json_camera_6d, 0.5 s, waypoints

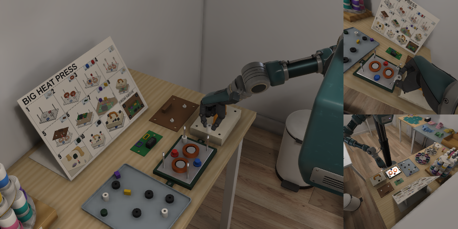R 118 32 1303, -11 84 53, -87 -34 37, 5, tips 15 32 124, 16 59 126, 6 45 63, -10 42 56, -22 42 51. Base. Camera 1024, -1 -75 -66
{"arm": {"position": [0.118, 0.032, 1.303], "rotation": [-0.487, 0.417, -0.768, -0.867, -0.337, 0.367], "gripper": 0.005, "thumb": [0.015, 0.032, 0.124], "index": [0.016, 0.059, 0.126], "middle": [0.006, 0.045, 0.063], "ring": [-0.010, 0.042, 0.056], "little": [-0.022, 0.042, 0.051]}, "base": [0.000, 0.000, 0.000]}

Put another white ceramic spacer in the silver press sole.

{"arm": {"position": [0.115, 0.048, 1.318], "rotation": [-0.487, 0.416, -0.768, -0.867, -0.337, 0.367], "gripper": 0.000, "thumb": [0.016, 0.045, 0.120], "index": [0.018, 0.045, 0.121], "middle": [0.006, 0.045, 0.062], "ring": [-0.011, 0.042, 0.056], "little": [-0.021, 0.042, 0.051]}, "base": [0.000, 0.000, 0.000]}
